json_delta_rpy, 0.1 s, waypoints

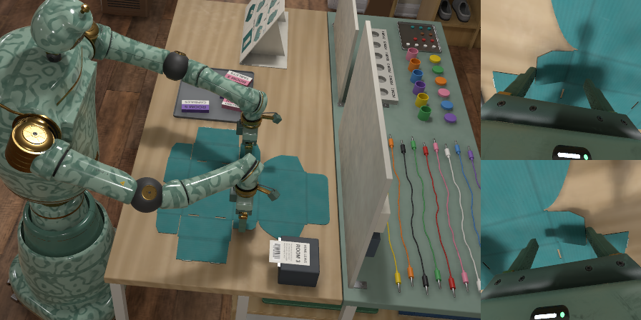R 627 -124 53, 0 3 -100, 0 -100 -3, 91. L 625 153 53, 1 -3 -100, 1 -100 3, 91. Base. Camera 611 -1272 1476, 0 70 -72, 100 7 6

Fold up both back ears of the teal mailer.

{"right": {"position": {"x": 0.7, "y": -10.0, "z": -20.0}, "rotation": {"roll": 1.6, "pitch": -0.2, "yaw": -0.5}, "grip": 0.82}, "left": {"position": {"x": -0.7, "y": 10.0, "z": -20.0}, "rotation": {"roll": -1.0, "pitch": 0.2, "yaw": -0.7}, "grip": 0.82}, "base": {"forward": 0.2, "left": 0.1, "turn_left": 0.0}}
